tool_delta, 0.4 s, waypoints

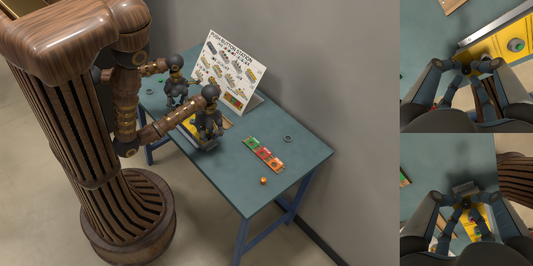R 52 1372 1084, -1 100 0, -90 -1 45, 36, tips 0 -27 179, 28 0 178, 0 28 178, -28 0 179. L -105 1371 1288, 0 100 0, 80 0 -60, 36, tips 0 28 179, 28 0 179, 0 -28 179, -27 0 179. Base. Camera 1458, 1 78 62, 100 -1 0

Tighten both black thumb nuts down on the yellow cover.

R500499507501500416501t500500500i500500500m500501500r500500500 L500501509500500451501t500500500i500500500m500501500r500500500 B500500500
